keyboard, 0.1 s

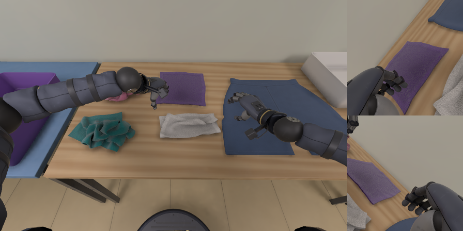R 252 486 414, -17 86 48, -30 -51 81, 53, tips 15 15 125, 21 83 126, 4 82 126, -13 82 122, -27 83 109. L -57 465 455, 5 99 9, -48 11 -87, 71, tips 15 -4 125, 21 -90 126, 4 -91 126, -13 -91 122, -28 -93 108. Base. Head 0 52. Camera 1393, 0 78 62, 100 0 0

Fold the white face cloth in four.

R> a16 f7 s8 i2 j1 x12 thumb 1 9 -2 index -1 -4 -1 middle 0 -2 -1 L> a17 s6 k1 j1 x16 thumb 1 -5 0 index 0 2 0 middle 0 1 0
